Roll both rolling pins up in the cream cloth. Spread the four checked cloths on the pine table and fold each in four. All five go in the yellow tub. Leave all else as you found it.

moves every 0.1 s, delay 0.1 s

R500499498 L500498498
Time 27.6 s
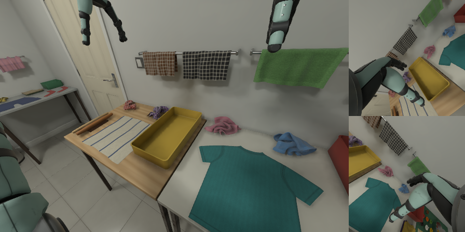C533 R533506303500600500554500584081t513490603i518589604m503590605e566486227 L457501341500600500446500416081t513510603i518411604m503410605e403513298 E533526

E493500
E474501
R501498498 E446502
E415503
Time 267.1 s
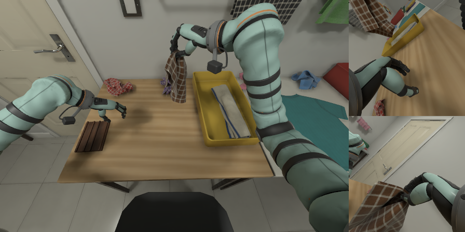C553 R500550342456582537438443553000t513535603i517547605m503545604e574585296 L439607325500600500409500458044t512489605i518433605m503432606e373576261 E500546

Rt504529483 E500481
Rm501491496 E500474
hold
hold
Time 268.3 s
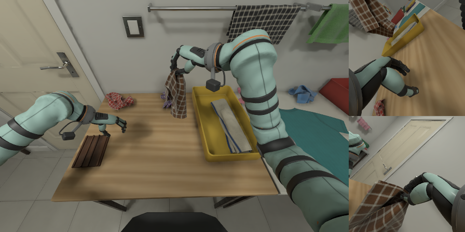C548 R500552341456582537438443553000t514535603i517547605m505544604e574587295 L439608324500600500409500458044t512489605i518433605m503432606e373578260 E500540

hold
hold
hold
hold
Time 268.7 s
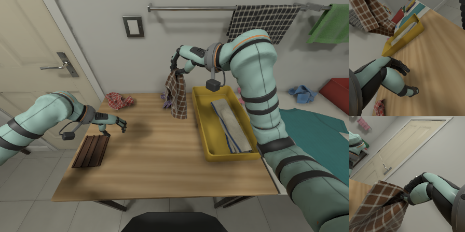C548 R500552341456582537438443553000t514535603i517547605m505544604e574587295 L439608324500600500409500458044t512489605i518433605m503432606e373578260 E500540

hold
hold
hold
R499498499500501500500 L501497499499499497500
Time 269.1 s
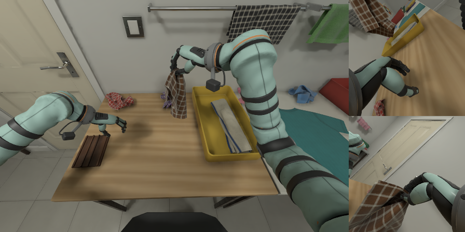C548 R500552341456582537438443553000t514535603i517547605m505544604e574587295 L439608324500600500409500458044t512489605i518433605m503432606e373578260 E500540

R498497498500502500500 L502495500499497493500t501500500m500501500
R497497497501503500500 L502493500499496489500
R496497497501504500500 L502492500498495487500t500499500i500501500
R496496497500505500500 L502492501498494486500
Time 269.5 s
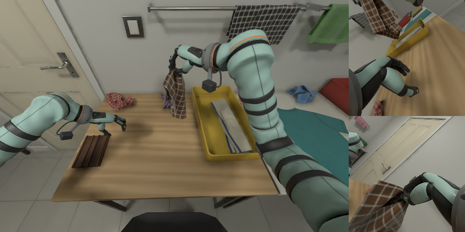C548 R498551341458582539440443556000t514535603i517547605m505544604e573587295 L440607324513599498412511454043t513489605i518433605m503433606e373580258 E500540

R496496497500505501500 L503492501498494485500t500499500
R496497497500505501500 L503493501498494485500
R496497497500505500500 L503493501498494486500t500499500m500501500
R496496497500505500500 L503492500498494486500i500501500
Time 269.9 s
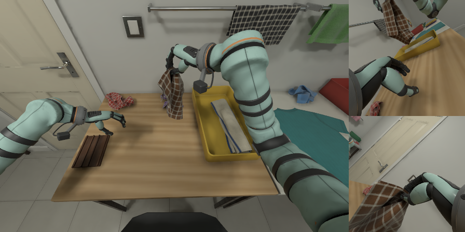C548 R496550340460582542445443560000t514535603i517547605m505544604e570586296 L442604325535594497421528445042t513488605i518433605m503433606e373584254 E500540

R496496497500504500500 L503492500498494485500
R497496497500504500500 L503493500498494485500
R496497497500505500500 L504493500498495486500m500501500
R496497497501505500500 L504493501498495486500t500499500
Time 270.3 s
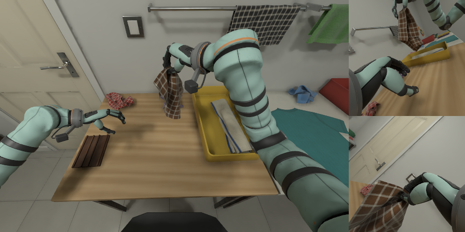C548 R494549340464582544449443564000t514535603i517547605m505544604e568584297 L443600326556583498435542437041t513487605i518434605m504434606e375590249 E500540

R497496497501505500500 L504493501497494485500
R496496497500505500500 L504493500498494485500i500501500
R496497497500505500500 L504493499498494486500m500501500
R496497497500504500500 L504493500498494486500t500499500
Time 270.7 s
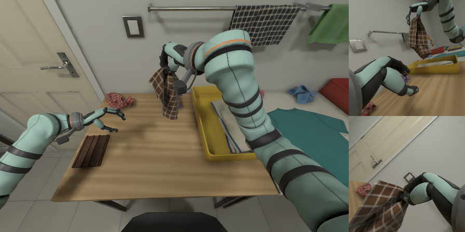C548 R492548339467582547454443568000t514535603i517547605m505544604e564583298 L445597327573568500451553430040t513487605i518434605m504435606e378597245 E500540

R496496497500504500500 L504493500498494485500
R496497498500505500500 L504493500498494485500i500501500
R496497498500505500500 L504494500498494486500
R497496497500505500500 L504494500498494486500t500499500
